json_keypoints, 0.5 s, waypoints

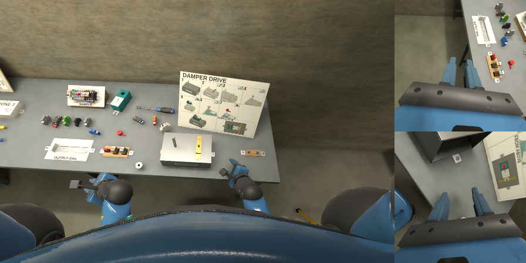R 358 -171 54, 68 12 -72, 71 -35 61, 50. L 260 376 205, 26 72 -64, 94 -34 -1, 22. Base. Camera 96 -3 881, 49 -2 -87, -4 -100 0
{"right": {"points": [276.3, -185.5, 141.0, 333.2, -158.8, 32.8, 383.0, -183.5, 75.8]}, "left": {"points": [229.1, 289.8, 281.6, 279.4, 369.5, 204.5, 240.3, 383.5, 204.7]}, "base": [0.0, 0.0, 0.000]}

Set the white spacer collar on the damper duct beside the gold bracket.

{"right": {"points": [276.9, -185.9, 151.6, 328.6, -192.2, 37.9, 378.2, -167.0, 80.8]}, "left": {"points": [229.0, 289.8, 281.6, 279.4, 369.5, 204.5, 240.2, 383.6, 204.7]}, "base": [-0.1, -0.1, 0.000]}
